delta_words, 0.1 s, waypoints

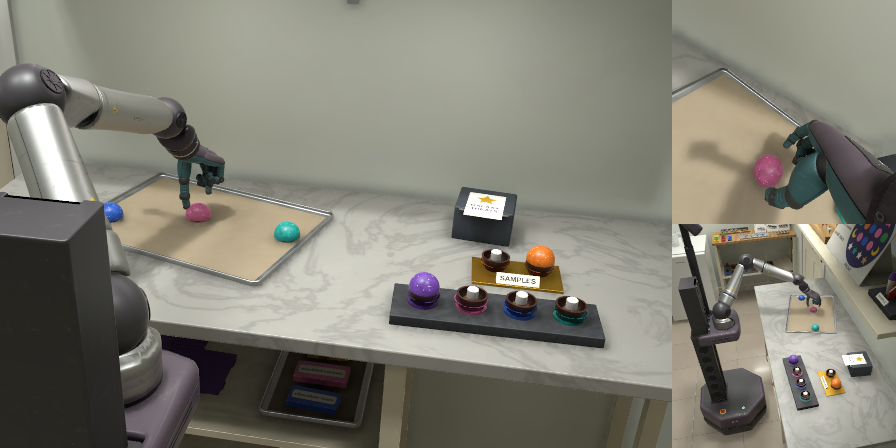R -263 706 1533, 0 100 0, 44 0 90, 43, tips 15 7 125, 15 87 125, 6 43 74, -10 40 66, -22 39 60. Base. Camera 763, 2 45 90, 100 -4 0

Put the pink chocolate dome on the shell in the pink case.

R down 4 open 1t500500500i500500500m500500500r500500500l500500500 B500501500
